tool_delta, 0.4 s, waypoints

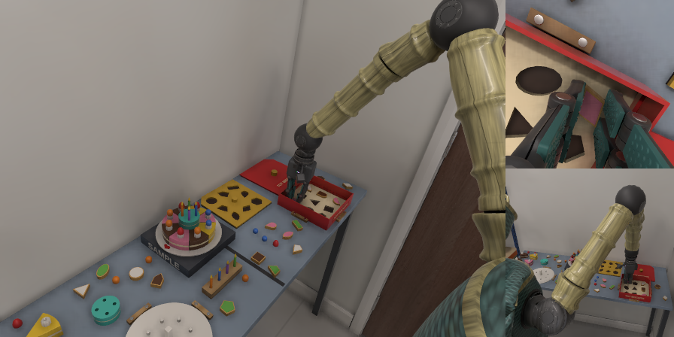R 215 686 922, -1 100 0, -89 -1 46, 21. Base. Camera 714, 5 53 84, 100 -10 0

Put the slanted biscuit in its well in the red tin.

R500500501500500500515 B500500500
